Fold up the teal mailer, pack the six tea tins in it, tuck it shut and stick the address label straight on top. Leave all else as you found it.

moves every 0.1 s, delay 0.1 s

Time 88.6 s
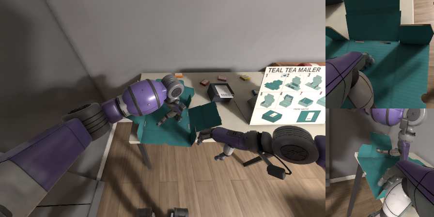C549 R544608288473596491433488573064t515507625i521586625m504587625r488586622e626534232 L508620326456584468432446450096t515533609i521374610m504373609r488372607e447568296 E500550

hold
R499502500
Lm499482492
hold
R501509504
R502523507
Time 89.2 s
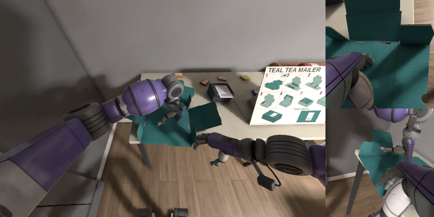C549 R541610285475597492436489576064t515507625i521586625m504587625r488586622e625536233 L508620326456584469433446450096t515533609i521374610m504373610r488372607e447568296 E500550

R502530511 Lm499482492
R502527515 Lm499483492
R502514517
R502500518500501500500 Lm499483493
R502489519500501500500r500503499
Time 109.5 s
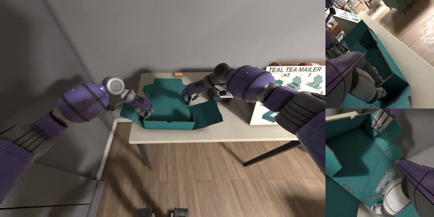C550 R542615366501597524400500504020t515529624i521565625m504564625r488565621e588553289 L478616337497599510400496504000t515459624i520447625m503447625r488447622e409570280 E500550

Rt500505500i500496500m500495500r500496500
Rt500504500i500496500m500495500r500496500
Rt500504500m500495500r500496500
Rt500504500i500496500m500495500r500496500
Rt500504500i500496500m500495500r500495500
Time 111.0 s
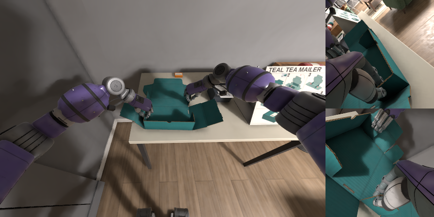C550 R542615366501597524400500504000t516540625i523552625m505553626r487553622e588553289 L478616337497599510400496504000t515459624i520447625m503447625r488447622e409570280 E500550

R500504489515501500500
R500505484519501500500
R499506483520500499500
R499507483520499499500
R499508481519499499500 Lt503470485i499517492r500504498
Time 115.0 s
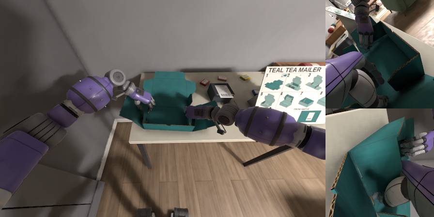C550 R541626348503573569400500505000t515554620i523548623m504550625r488549620e608561264 L478616349500600509400499507024t515473624i521434625m504434625r487433622e416568286 E500550

Rt499491502i500505503r500502501 L503499521
Ri501505503m500500501 L502500512
Rt499493501 L501500505
Rt499493501i502505502r500501500
Rt498493501i502506502 Lt500497500i500502500m500503500r500503500
Lt500496500i500504500m500505500r500505500
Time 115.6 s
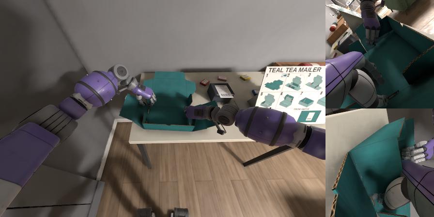C550 R540626347503573569400500505000t514551619i523548625m503549625r488551621e608561264 L479615356500600509400499507024t515473624i521434625m504434625r487433622e423566291 E500550

Ri502507502r500501500 Lt500496500
Rt497493501 Lt500496500i500504500m500505500r500505500
Ri503508502m500502501 Lt500497500i500504500m500505500r500505500
Rt496493501r500501500 Lt500497500i500504500m500505500r500505500
Lt500496500i500504500m500505500r500505500
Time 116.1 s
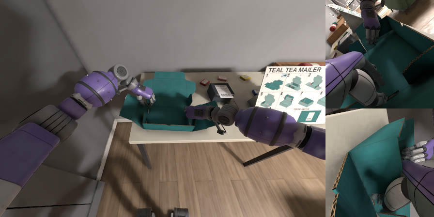C550 R540626348503573569400500504000t514549618i524550625m503548625r488552621e608561264 L479615356500600510400499507013t515467624i521439625m504440625r487440622e423566291 E500550

Rt498506497i500498500m500499499r500499500 Lt500496500i500504500m500505500r500505500
Rt500517492i499491496m500496497r500498499 Lt500496500i500504500m500505500r500505500
Rt502521490i498488494m501494496r500497499 Lt500496500i500505500m500505500r500505500
Ri497489494 Lt500496500i500505500
Rt502512495i496495497 L500500500t500496500i500505500
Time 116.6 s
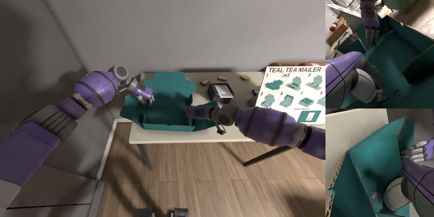C550 R540626348503572569400500504000t514557615i525545623m503547623r488551620e608561264 L479615356500600510400499507001t515462624i521445625m504448625r487448622e423566291 E500550

Rt502507497m501497498 Lt500496500
Rt501497502i498503500m501503500r500504501 Lt500492497i499505498m500502499
Rt500478508i499512503m500513503r499511502 Lt502481492i499512495m500505497
Rt500468510i500519504m499518503r500515501 Lt502480491i499512495m500506497
Rt500464511i500516503 Lt501490497i499507498m500503499
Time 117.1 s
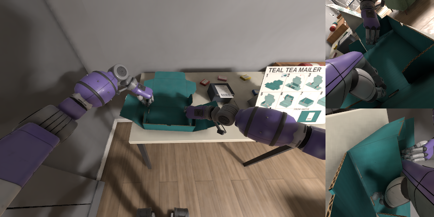C550 R541626348503573569400500505000t515562614i523546622m504547623r488552620e608561264 L479615356500600510400499507000t515458624i521449626m504450625r487449622e423566291 E500550

Rt501458511i501515503m500512502r500507500 Lt500499500i499502499m500500501
Rt502460508i501512502m501507501 Lm500499500
Rt500491501i500505500m501503500 Lt501499499i500502499
Rt501500500i498503500 L500501499502500500500t501498499m500501499
Rt501507500i498501500 L500504496508500499500i500503499
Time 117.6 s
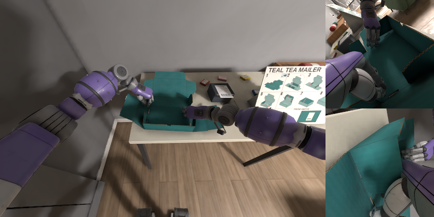C550 R540626347503572569400500504032t514518625i523565625m504565625r487566621e608561264 L479615356500600510400499507000t514458624i521448626m504450625r487449622e423566291 E500550

Rt501507500 L499507491514501499500e474510481
Rt500506500 L499508489518501499500e471512476
L500508489519500499500
L500509490518500499500t500497499
L500509490517500499500
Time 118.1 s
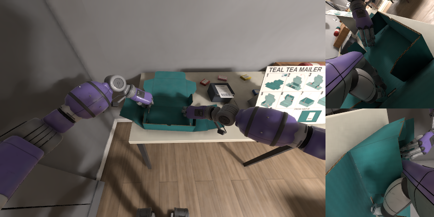C550 R541625347503573569400500504024t515527625i521566625m504565625r487566621e609560264 L478617353501595530400499507000t515458624i521449626m504451625r487449622e412571282 E500550

L499510491518501498500
L499509492516501498500
L500506495510500499500
hold
hold
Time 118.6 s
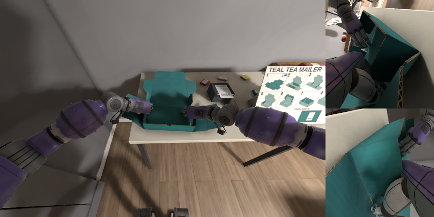C550 R541625347503572569400500504022t515528625i521566625m504565625r487566621e609560264 L478622350504582557400499507000t515458624i521449626m504451625r487449622e405576271 E500550

Rt500501500
Rt500505500i500495500m500495500r500495500
hold
Rt500506500i500495500m500495500r500495500
Rt500505500i500495500m500495500r500495500
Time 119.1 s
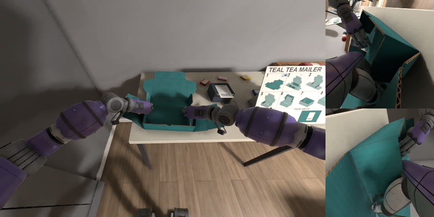C550 R541625347503572569400500504014t515532625i521562625m504561625r487562621e608560264 L478622349504582558400499507000t515458624i521449626m504451625r487449622e405576271 E500550

Rt500505500i500495500m500495500r500495500
Rt500505500i500494500m500495500r500495500
Rt500500499i500494500m500495500r500495500
Rt500499500i500494500m500495500r500495500
Rt500504499i499498499m500499500r500494500
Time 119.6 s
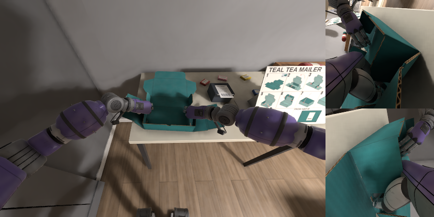C550 R541625347503573569400500504002t515538624i521554626m504554625r487555622e608560264 L478622349504582558400499507000t515458624i521449626m504451625r487449622e405576271 E500550

Rt501515495i499494496m500498498
Rt503526490i499489494m501496497
Rt504529485i499485492m501493495
Rt503519491i499489495m500496498
R501502500502500500500t502512494i499492497m500499499r500502500 L500498503498500500500t501499499i499501499m500498500r500498500
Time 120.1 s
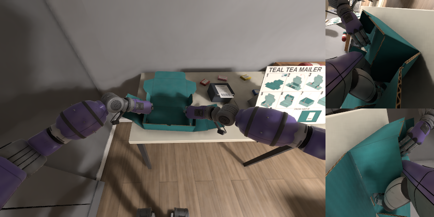C550 R541625347503573569400500505000t514547622i521553625m504551623r487550622e608560264 L478622349504582558400499507000t515458624i521449626m504451625r487449622e405576271 E500550

R501503499503501500500t501496499i500504499m500508501r500511501 L500494508493500501500t501506501i500493501m500492501r500492500
R501503498504501499500t500480502i501515501m500515502r500515500 L500490512490500501500t500514501i501486500m500488501r500484501
R501504497505501499500t500476503m500512501r500518500 L500490513489500501500t500515501i500485500m500485500r501488500
R502504497506502500500t500476503i500515502m500513501 L500491516489500500500m500488500r501492499
R502504498506502500500t501483501r500507500 L500491522488500501500t500506500i499494500m500492500r500495499
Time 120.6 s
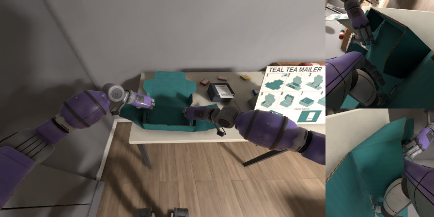C550 R541625347504569572400500506022t514528624i522566626m504564625r487566622e609563262 L478618354502589546400499507020t515471625i522435625m504437625r488436622e409573277 E500550

Ri499503500 L501491528486500501500i500498500
R501505499 L502491531486500501500
Rt501500500 L501492531487500501500
Rt501502500 L501493531488500501500
Rt501504500 L501495523490500501500
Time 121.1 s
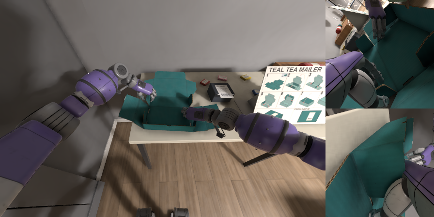C550 R541625346505567574400500507040t515516624i521571626m504571625r487571622e609566259 L479614367501597524400500508028t515474624i521432625m504432625r487432621e425565292 E500550

Rt501505501 L501497512494499501500
Rt500505501 L499499504498499501500
Rt500504500
Rt500504500 Lt500494500i500505500m500505500r500504500
hold
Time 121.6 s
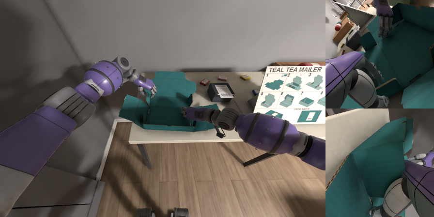C550 R541625346505568574400500507034t515522625i521571626m504571625r487571622e609565259 L479613372501599516400499508028t515474625i521432625m504432625r487432621e437557299 E500550

Rt500503500 Lt500494500i500505500m500505500r500504500
Lt500495500i500505500m500506500r500504500
Lt500495500i500505500m500505500r500504500
Lt500495500i500505500m500506500r500504500
Lt500495500i500506500m500506500r500505500
